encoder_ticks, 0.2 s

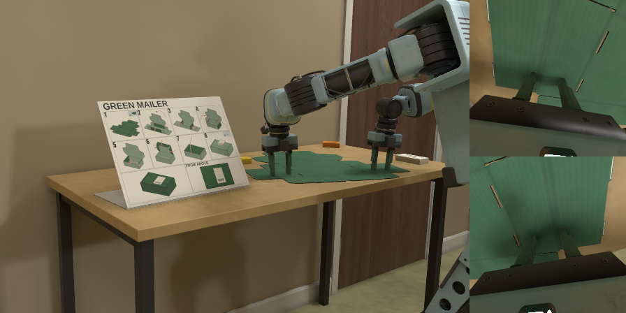R joints 89 35 -98 100 70 -71 89, 448 -137 17, 3 7 -100, -33 -94 -8, 46. L joints 84 27 -79 61 75 -79 13, 582 218 16, -3 -6 -100, -35 -94 7, 46. Torso joints 470. Base. Camera -672 1368 379, 78 -60 -18, -60 -80 1
3060,2441,937,3189,2848,1241,3062,46,3001,2351,1151,2742,2900,1150,2196,46,470,0,0,2048

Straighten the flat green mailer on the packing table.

3054,2442,936,3184,2842,1255,3058,46,2998,2347,1153,2728,2907,1155,2183,46,468,0,0,2048
